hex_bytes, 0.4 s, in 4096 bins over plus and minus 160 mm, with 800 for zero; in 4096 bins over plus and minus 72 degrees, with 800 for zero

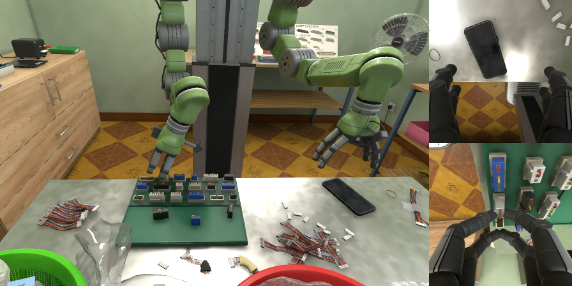R -151 436 558, -41 91 -5, 5 -3 -100, 5, tips 18 -11 145, 18 11 146, -18 3 146, -18 -6 145. L 380 373 550, 0 100 0, -100 0 -5, 126, tips 18 74 147, 18 -74 147, -18 -74 147, -18 74 147. Base. Camera 490, 2 51 86, 100 -4 0

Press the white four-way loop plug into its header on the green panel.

8437FA8AB800800800FFF8008008008008008008008008008008008007FA7FB7FE800800800000800800800800800800800800800800800800800800800
